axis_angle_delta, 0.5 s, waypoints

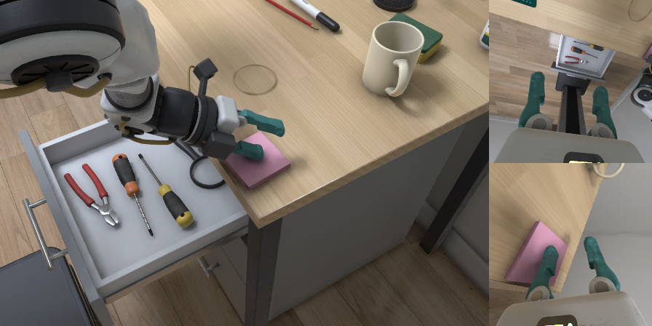R 560 -163 794, 80 -32 -50, 46 -19 87, 40. L 470 172 1012, 0 0 -100, 0 -100 0, 72. Camera 292 -545 1336, 32 52 -79, 86 -51 1

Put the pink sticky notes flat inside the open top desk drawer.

right position: -3.4 0.5 -0.2; rotation: -0.05 0.02 -1.00 8.1; gripper: 4.0
left position: 0.0 0.0 0.0; rotation: 0.02 -1.00 0.05 0.1
